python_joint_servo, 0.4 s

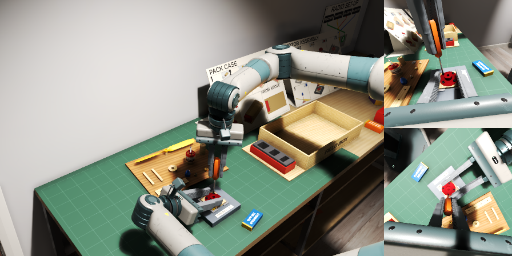R joints 76 35 -84 111 -101 93 -27, 549 -139 126, -1 0 -100, 98 21 -1, 20. L joints 40 4 -37 62 -86 92 -87, 546 -112 48, -47 -80 -37, -86 51 0, 45. Torso joints 749. Base. Camera 392 681 835, 23 -80 -56, -95 -31 5
right.servo_j([1.327, 0.604, -1.460, 1.932, -1.763, 1.616, -0.472])
right.gripper.move(0.020)
left.servo_j([0.696, 0.068, -0.638, 1.081, -1.507, 1.612, -1.517])
left.gripper.move(0.045)
torso.move(0.749)
base.move(0.000, 0.000, 0.000)

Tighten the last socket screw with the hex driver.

right.servo_j([1.342, 0.604, -1.460, 1.942, -1.754, 1.623, -0.544])
right.gripper.move(0.000)
left.servo_j([0.696, 0.069, -0.640, 1.085, -1.511, 1.611, -1.514])
